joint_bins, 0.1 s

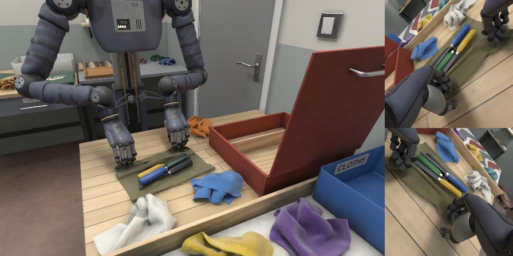R joints 14 33 -48 108 15 -65 35, 443 -121 828, -8 -3 -100, 95 32 -8, 32, tips 15 23 125, 21 70 125, 4 70 125, -13 71 122, -27 73 110. L joints 7 17 -46 108 -6 -78 47, 420 60 829, -9 0 -100, -100 4 9, 30, tips 15 -24 124, 21 -69 125, 4 -69 125, -13 -70 122, -28 -72 110. Torso joints 809. Base. Camera 1165 -195 1304, -81 37 -46, 41 91 1

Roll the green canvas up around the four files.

128 128 128 128 128 128 128 85 128 128 128 128 128 128 128 128 128 128 128 128 128 128 128 128 128 128 128 129 127 128 80 128 128 128 128 128 128 128 128 128 128 128 128 128 128 128 128 128 128 128
